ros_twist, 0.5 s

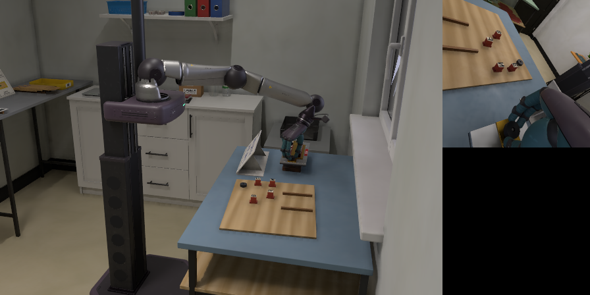R 617 130 79, 0 0 -100, -72 -70 0, 21, tips 16 29 124, 23 66 126, 6 64 126, -10 43 56, -22 42 51. Base. Camera 750 -1660 750, -22 91 -34, 97 24 1

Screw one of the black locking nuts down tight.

twist: {linear: {x: -0.002, y: 0.000, z: 0.001}, angular: {x: 0.01, y: 0.00, z: 1.78}}
gripper: {position: 0.035}
thumb: {thumb_x: -0.001, thumb_y: -0.013, thumb_z: 0.000}
index: {index_x: 0.000, index_y: 0.010, index_z: 0.001}
middle: {middle_x: 0.000, middle_y: 0.015, middle_z: 0.000}
ring: {ring_x: 0.000, ring_y: -0.003, ring_z: 0.012}
little: {little_x: 0.001, little_y: -0.005, little_z: 0.012}
cmd_vel: {linear: {x: 0.000, y: 0.000}, angular: {z: 0.000}}
